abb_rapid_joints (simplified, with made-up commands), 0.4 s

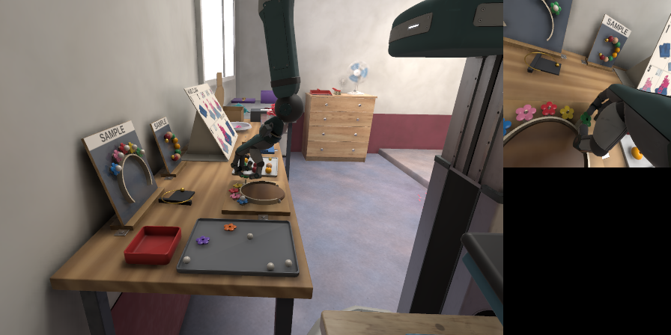R joints 12 76 115 -44 21, 474 -60 28, 2 22 -98, 87 -48 -9, 12, tips 17 27 107, 18 64 108, 7 44 71. Torso joints 864. Base. Camera 340 659 327, 15 -93 -34, -99 -17 1
MoveAbsJ [11.8,76.0,114.7,-44.4,21.3], v10, fine, tool0;
g_MoveTo 12.1;
Set_thumb [17.3,27.0,106.7];
Set_index [17.5,64.4,107.8];
Set_middle [6.7,43.7,70.7];
Set_torso [863.9];
Set_base [0.0,0.0,0.0];

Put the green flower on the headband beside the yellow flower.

MoveAbsJ [11.7,77.4,113.4,-44.7,21.4], v30, fine, tool0;
g_MoveTo 11.4;
Set_thumb [17.0,27.0,106.3];
Set_index [17.8,63.6,107.3];
Set_middle [6.6,43.7,71.1];
Set_base [-0.2,0.0,0.0];
